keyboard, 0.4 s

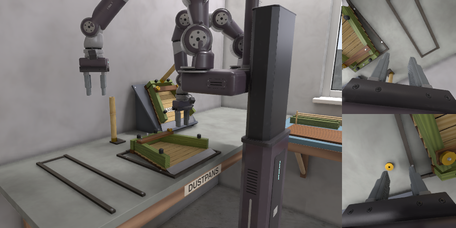R 56 297 1193, 1 100 0, -77 0 -64, 45. L -276 98 885, 0 100 1, -100 0 -7, 43. Base. Camera 388, 0 20 98, 100 0 0

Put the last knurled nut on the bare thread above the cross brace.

R> d17 f13 w21 q7
